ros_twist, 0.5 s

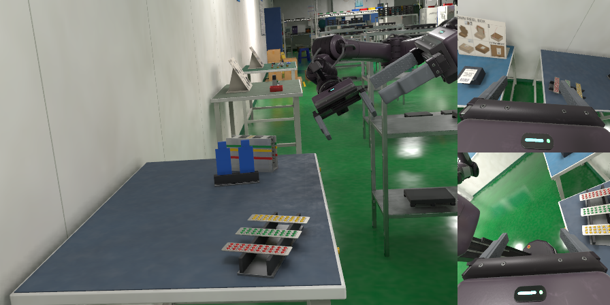R 391 -152 257, -15 84 -53, 90 -11 -42, 110. L 451 318 401, 85 -18 -49, -18 -98 6, 110. Base. Camera 693 1102 502, 0 -97 -23, -100 2 -8

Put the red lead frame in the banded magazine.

right_twist: {linear: {x: 0.099, y: 0.101, z: -0.049}, angular: {x: -0.01, y: -0.09, z: -0.55}}
right_gripper: {position: 0.070}
left_twist: {linear: {x: 0.000, y: -0.001, z: 0.000}, angular: {x: 0.00, y: 0.00, z: 0.00}}
left_gripper: {position: 0.110}
cmd_vel: {linear: {x: 0.000, y: 0.001}, angular: {z: 0.000}}
